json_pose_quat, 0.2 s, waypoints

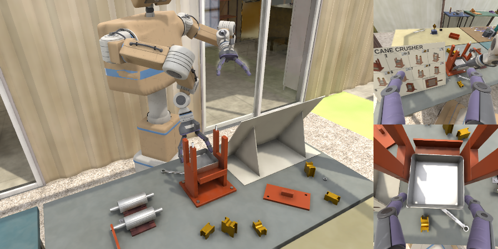R 343 -245 124, 37 -26 -89, -59 -81 -1, 120, tips 0 -69 146, 0 68 147. L 389 79 379, 50 -71 -50, -78 -62 11, 126, tips 0 75 146, 0 -74 147. Base. Camera 762 -1078 788, -42 77 -49, 89 46 -5
{"right": {"position": [0.343, -0.245, 0.124], "rotation": [0.069, 0.925, -0.300, 0.221], "gripper": 0.120, "thumb": [0.000, -0.069, 0.146], "index": [0.000, 0.068, 0.147]}, "left": {"position": [0.389, 0.079, 0.379], "rotation": [0.261, 0.792, -0.349, 0.428], "gripper": 0.126, "thumb": [0.000, 0.075, 0.146], "index": [0.000, -0.074, 0.147]}, "base": [0.000, 0.000, 0.000]}

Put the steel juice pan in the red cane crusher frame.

{"right": {"position": [0.333, -0.238, 0.124], "rotation": [0.070, 0.925, -0.301, 0.221], "gripper": 0.121}, "left": {"position": [0.389, 0.078, 0.379], "rotation": [0.260, 0.792, -0.349, 0.428]}}
